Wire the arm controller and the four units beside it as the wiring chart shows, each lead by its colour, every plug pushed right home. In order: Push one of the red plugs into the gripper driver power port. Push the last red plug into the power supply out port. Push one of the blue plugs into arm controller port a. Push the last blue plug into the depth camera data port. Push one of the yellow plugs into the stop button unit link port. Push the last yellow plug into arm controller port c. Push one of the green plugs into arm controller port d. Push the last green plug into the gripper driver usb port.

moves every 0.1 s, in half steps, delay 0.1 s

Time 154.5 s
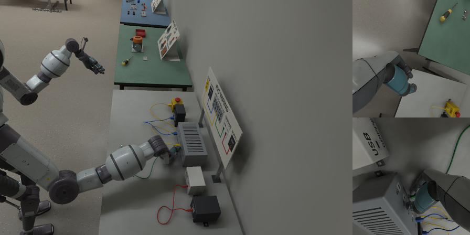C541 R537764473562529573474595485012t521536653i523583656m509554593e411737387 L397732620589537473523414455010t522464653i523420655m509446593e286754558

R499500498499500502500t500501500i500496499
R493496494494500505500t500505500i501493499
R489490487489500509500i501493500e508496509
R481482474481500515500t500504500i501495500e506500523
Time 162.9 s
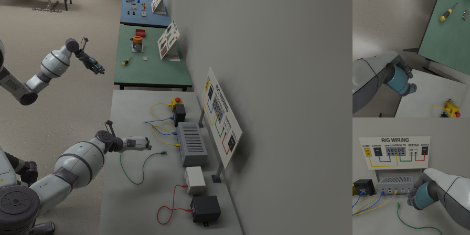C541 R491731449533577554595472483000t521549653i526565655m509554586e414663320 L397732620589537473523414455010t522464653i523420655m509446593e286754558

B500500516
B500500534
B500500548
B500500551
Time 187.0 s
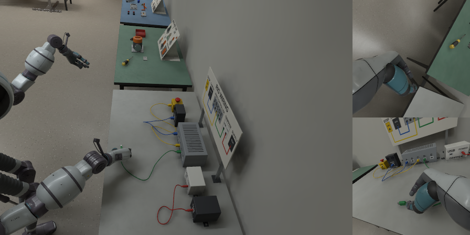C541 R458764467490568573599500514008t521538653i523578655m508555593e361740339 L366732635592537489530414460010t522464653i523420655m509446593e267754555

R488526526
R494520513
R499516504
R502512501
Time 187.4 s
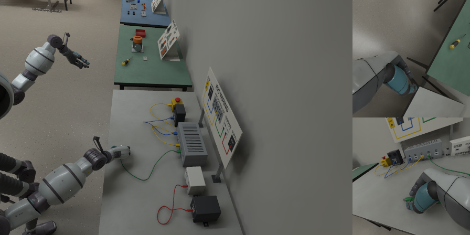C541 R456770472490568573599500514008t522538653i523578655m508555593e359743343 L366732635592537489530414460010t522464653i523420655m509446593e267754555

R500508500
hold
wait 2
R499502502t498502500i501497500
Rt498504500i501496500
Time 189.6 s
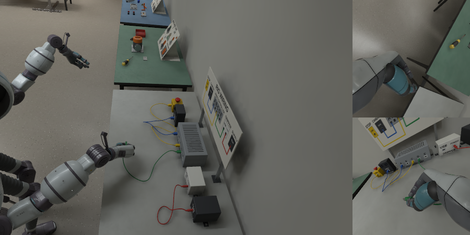C541 R466751465491555583598522496000t523545653i524571655m508555582e362744345 L365732635592537489530414460010t522464653i523420655m509446593e267754555

R539460467515524527500t501514495i502486495m500501498e514504510
R542464464516522525500t501515495i502485495
R542466462514522525500t502516494i503484494
R545472461513524527500
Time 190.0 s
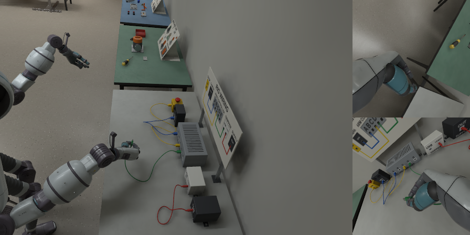C541 R476741457497542591588544482000t523546653i524570655m508556579e365745347 L366732635592537489530414460010t522464653i523420655m509446593e267754555

R546476461515524527500
R548482462516522525500
R549484460514522525500
R550490458513524527500
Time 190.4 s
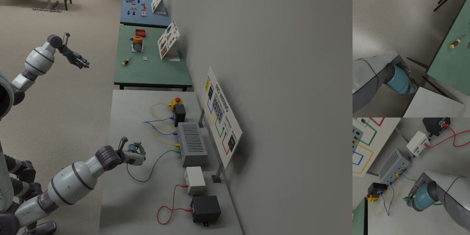C541 R485737450505533594575561475000t523545653i525570654m508556579e370746351 L366732635592537489530414460010t522464653i523420655m509446593e267754555

R551494459515524527500
R553500461515522527500
R552504463514522525500
R554510465514524525500
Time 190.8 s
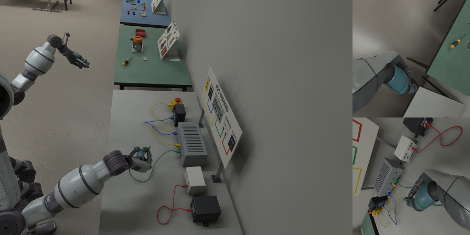C541 R497735441515524596556578472000t523545653i525570654m508556579e375746355 L365732635592537489530414460010t522464653i523420655m509446593e267754555

R553514467515524527500
R553520469515524527500
R552524471513524527500
R551528473514524525500
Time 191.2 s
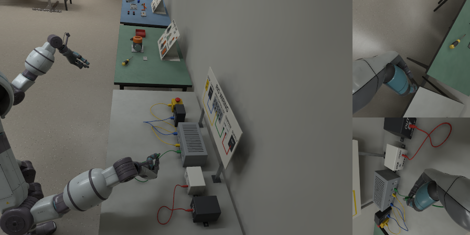C541 R511739433530516594532591474000t523545653i525570654m508556579e381747360 L366732635592537489530414460010t522464653i523420655m509446593e267754555

R552532478514524525500
R551536481515524527500
R550538485515524527500
R547542489513524527500
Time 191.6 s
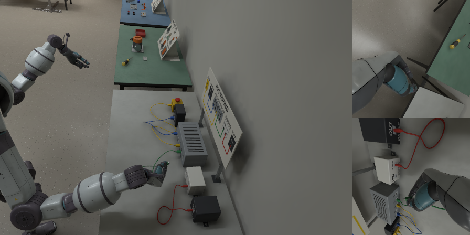C541 R522747428543513589509598482000t523545653i525570654m508556579e388747366 L366732635592537489530414460010t522464653i523420655m509446593e267754555

R546544490513524527500
R545546494515524527500
R542548500514524525500t503516495
R534542504510520522500
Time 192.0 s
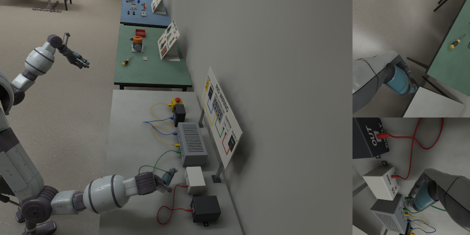C541 R533757426556513582487599494000t523545653i525570654m508556579e394748374 L366732635592537489530414460010t522464653i523420655m509446593e267754555

R524534503508516517500
R514520502505510510500
R508508500503506505500t502514496i502487496m500500499
Rt502508498i501493498
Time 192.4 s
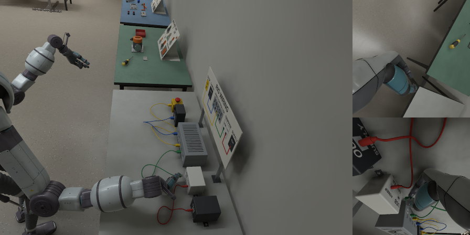C541 R537762427561514578479598500000t524545653i525570654m508556579e397748379 L366732635592537489530414460010t522464653i523420655m509446593e267754555

R500500500t501506498i500494498
hold
hold
hold
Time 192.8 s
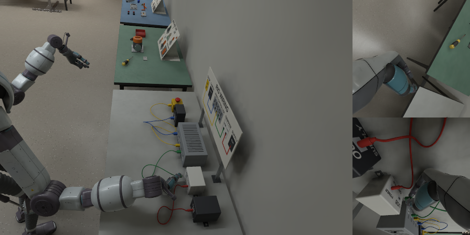C541 R537762427561514578478598500000t524545653i524571655m508556578e397748379 L366732635592537489530414460010t522464653i523420655m509446593e267754555

hold
R510506501497500497500
R518512503494500492500
R516510502
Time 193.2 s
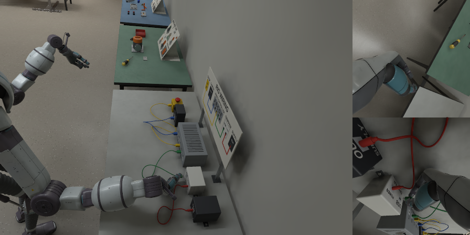C541 R539763427562514578481598497000t524545653i524570655m508556578e398747379 L365732635592537489530414460010t522464653i523420655m509446593e267754555

R506504500499502498500t501509497i501492497
R502498501t501507498i501494498
hold
hold
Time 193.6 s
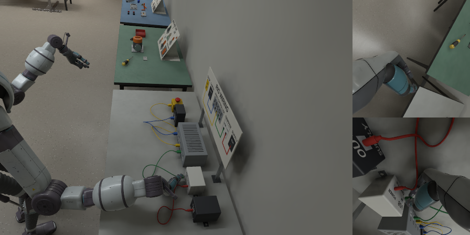C541 R540764427562514577482598497000t524545653i524571655m508556578e398747380 L366732635592537489530414460010t522464653i523420655m509446593e267754555

hold
R502500501501498496500
R504500501500498492500
R506500500
R508500500
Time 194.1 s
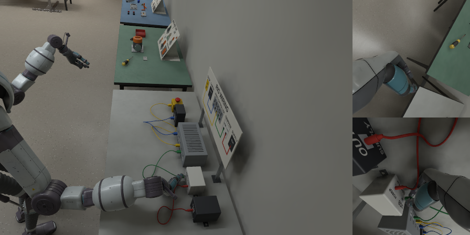C541 R541764427562512578485599497000t524545653i524571655m508556578e398748380 L366732635592537489530414460010t522464653i523420655m509446593e267754555

R508500502
R508500502
hold
Rt500508498i501492497
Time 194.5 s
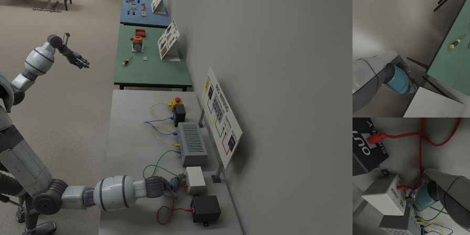C541 R542763427562512578486599497000t524545653i524571655m508556578e399747380 L365732635592537489530414460010t522464653i523420655m509446593e267754555

Rt501510497i502490496
Rt501512496i502488496
Rt501514496i502487496
Rt501515495i502485495
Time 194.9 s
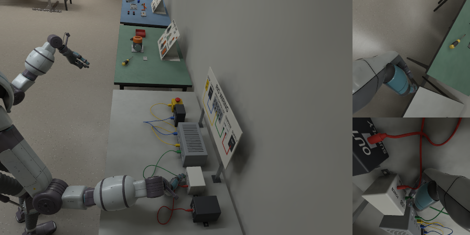C541 R542763427562512578486599497000t524546653i524571654m508556578e399747380 L365732635592537489530414460010t522464653i523420655m509446593e267754555

Rt502515495i503484494
hold
Rt502517494i503482493
R506502502502500501500t503523491i504476490
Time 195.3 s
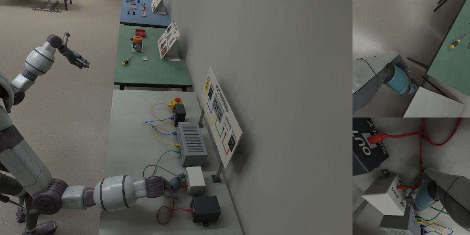C541 R542763427562511578485599497000t524546653i524570654m508556578e399747380 L365732635592537489530414460010t522464653i523420655m509446593e267754555

R508502502t503524491
R509500505504500499500i505475490
R511500505506500500500
R513500506506500502500
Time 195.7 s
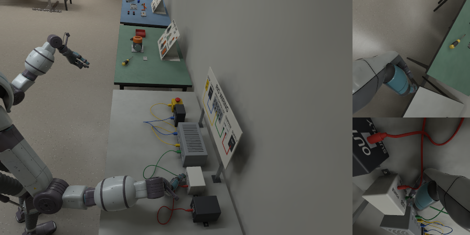C541 R543764428562509578485599500000t523546653i524570655m508556578e399747381 L365732635592537489530414460010t522464653i523420655m509446593e267754555

R515498506506500502500
hold
hold
hold
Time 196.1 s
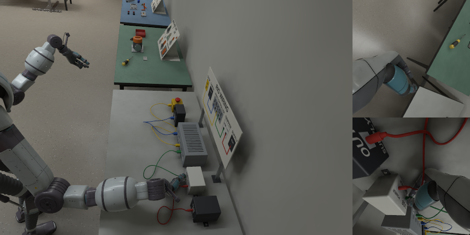C541 R543764428562508578484599502000t523547653i524570655m508556578e400747382 L365732635592537489530414460010t522464653i523420655m509446593e267754555

R512498508
R514498508499500498500
R516498509
R516498509
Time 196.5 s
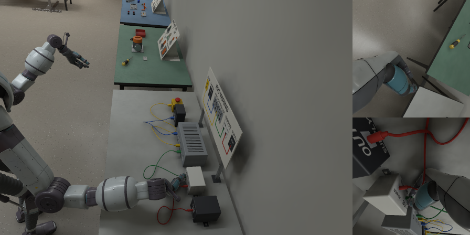C541 R544764428562509578485599501000t522547652i524571655m508556578e401746382 L365732635592537489530414460010t522464653i523420655m509446593e267754555

Rt502524490i505475489
hold
hold
R514498508
R512498508
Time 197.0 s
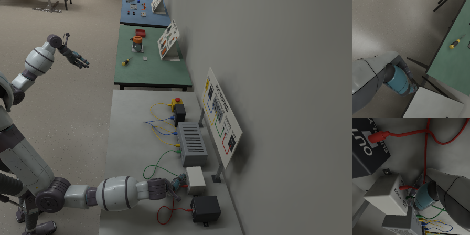C541 R544763428562509578485599501000t521549652i524572655m508556578e401746382 L365732635592537489530414460010t522464653i523420655m509446593e267754555

R505500504
R500502500
R496502499
R496500501
R501500502
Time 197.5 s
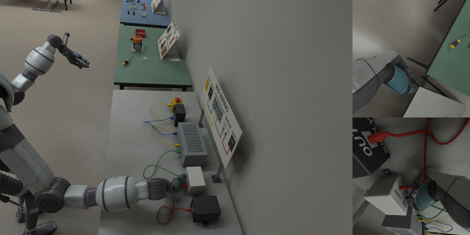C541 R544764428562509578485599501000t522548652i524571655m508556578e401747382 L365732635592537489530414460010t522464653i523420655m509446593e267754555

R508500502
hold
hold
hold
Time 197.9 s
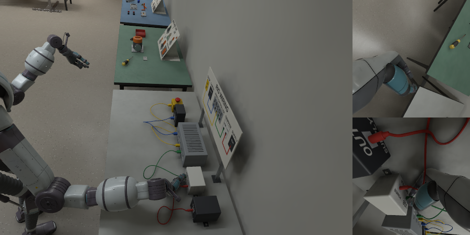C541 R544763428562509578485599501000t521548652i524572655m508556578e401746382 L365732635592537489530414460010t522464653i523420655m509446593e267754555

Rt501512496i502487495
Rt501500500i500499500
Rt500499500i500501500
hold
Rt500499500
Ri500500499
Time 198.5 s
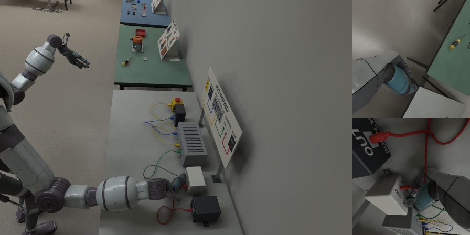C541 R544763428562509578485599501000t521546652i524574655m508556578e401746382 L365732635592537489530414460010t522464653i523420655m509446593e267754555

Rt501496500i500504500
Ri500504500
Ri500504500
Rt500499500
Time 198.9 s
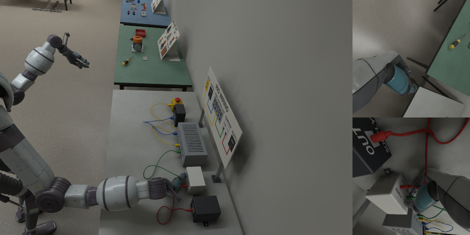C541 R545763428562509578485599501003t522543652i524576655m508556578e402746382 L365732635592537489530414460010t522464653i523420655m509446593e267754555

hold
Ri500503500
R497508495499500502500
R493506490494500507500
R483500479486500513500
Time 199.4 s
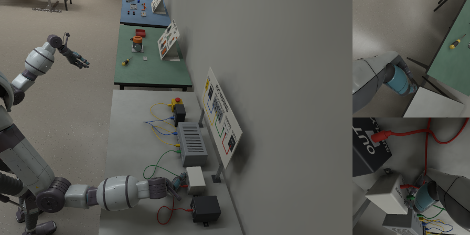C541 R544763428562511578483599499003t522542652i524576655m508556578e402745381 L365732635592537489530414460010t522464653i523420655m509446593e267754555

R471492465479500517500i499504500
R468474460478496510500
R473452465482488497500t500498500i500499500m500499506
R469434470484482485500t500497501m500499508
